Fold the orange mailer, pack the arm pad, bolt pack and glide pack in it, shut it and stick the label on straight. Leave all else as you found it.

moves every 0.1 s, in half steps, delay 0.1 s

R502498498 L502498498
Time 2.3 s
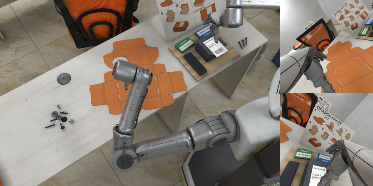C562 R587780482500600500477500597104t509490633i525612635m507613635r489613631e680734470 L481770412500600500523500403104t509510633i525388635m507387635r489387631e481780324

R502494498 L502494498
R502484498e498488500 L502482498e500484500
R502470500e498472502 L504468498e500470500
R504456498e498460502 L504456498e500458500
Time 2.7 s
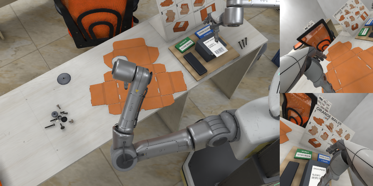C562 R587776482500600500477500597104t509490633i525612635m507613635r489613631e680731470 L481766412500600500523500403104t509510633i525388635m507387635r489387631e481776324

R504448498e498454500 L504448498e500450502
R502444498e498452498 L502442500e500446502
R502450498e496456498 L502448500e500452502
R502458498e496462500 L502456498e500460500
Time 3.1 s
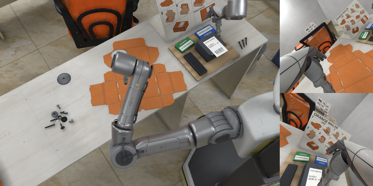C562 R587765482500600500477500597104t509490633i525612635m507613635r489613631e680720469 L481755412500600500523500403104t509510633i525388635m507387635r489387631e481765325

R502460500e498464500 L502460498e500462500
R502462500e498466502 L502462498e500464500
R504458498e498462502 L504460498e500460500
R502454498e496458500 L504456498e500456500
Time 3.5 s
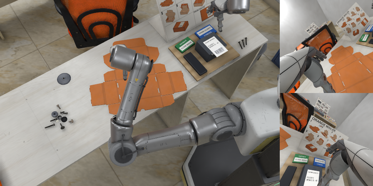C562 R587757482500600500477500597104t509490633i525612635m507613635r489613631e680712470 L481747412500600500523500403104t509510633i525388635m507387635r489387631e481757325

R502456498e496460500 L504454498e500456500
R502462498e496464502 L502460498e500460500
R502472498e498466504 L502470498e500468498
R502484498 L502484498
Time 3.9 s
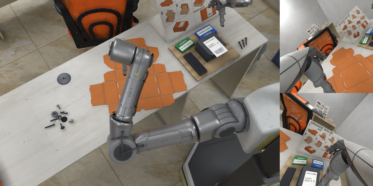C562 R587749482500600500477500597104t509490633i525612635m507613635r489613631e680703470 L481739412500600500523500403104t509510633i525388635m507387635r489387631e481748324

hold
hold
R504496500
hold
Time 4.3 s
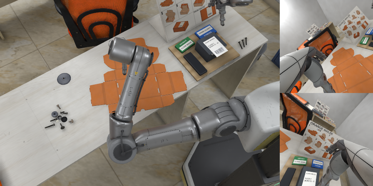C562 R587748482500600500477500597104t509490633i525612635m507613635r489613631e680702470 L481738412500600500523500403104t509510633i525388635m507387635r489387631e481748324

L504496498
B498503501
B492508502
B485516503
